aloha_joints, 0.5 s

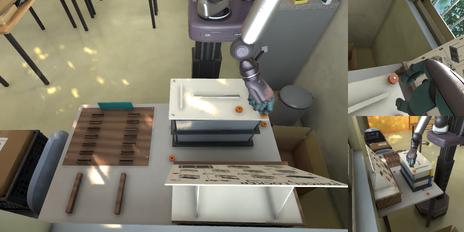R joints -44 48 -34 131 -49 -46 36, 407 150 290, 0 0 -100, 73 68 0, 35, tips 15 22 124, 24 71 125, 6 72 125, -10 40 65, -21 39 60. Torso joints 929. Base. Camera 887 -116 917, -57 -7 -82, -3 100 -6
[-0.772, 0.830, -0.590, 2.284, -0.856, -0.805, 0.626, 0.36, 0.015, 0.022, 0.124, 0.024, 0.071, 0.125, 0.006, 0.072, 0.125, -0.010, 0.040, 0.065, -0.021, 0.039, 0.060, 0.929, 0.000, 0.000, 0.000]

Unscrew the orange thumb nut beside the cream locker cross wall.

[-1.042, 0.955, -0.547, 2.237, -0.204, -0.568, 0.774, 0.37, 0.015, 0.022, 0.124, 0.024, 0.072, 0.125, 0.007, 0.072, 0.125, -0.010, 0.040, 0.066, -0.021, 0.039, 0.059, 0.929, 0.000, 0.000, 0.000]
